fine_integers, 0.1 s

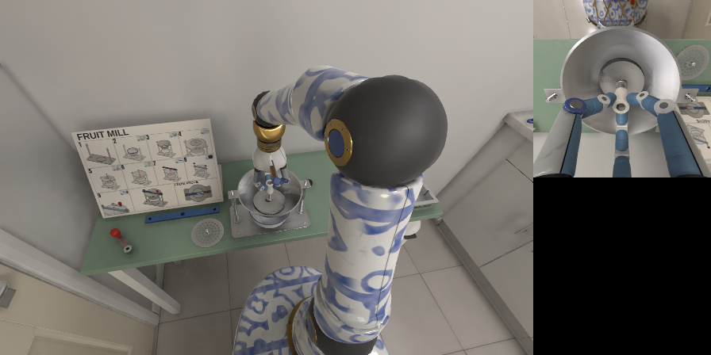R 439 47 1006, -1 -1 -100, 51 86 -1, 17, tips 0 -18 146, 14 8 146, -14 8 146. Base. Head -11 50. Camera 15 137 1548, 63 -12 -77, -19 -98 0
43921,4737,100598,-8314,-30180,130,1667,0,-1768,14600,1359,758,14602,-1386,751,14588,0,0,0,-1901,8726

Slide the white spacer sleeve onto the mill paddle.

43929,4745,98576,-8315,-30203,119,220,0,-230,13783,-341,-541,13502,350,-502,13487,-3,6,0,-1901,8726
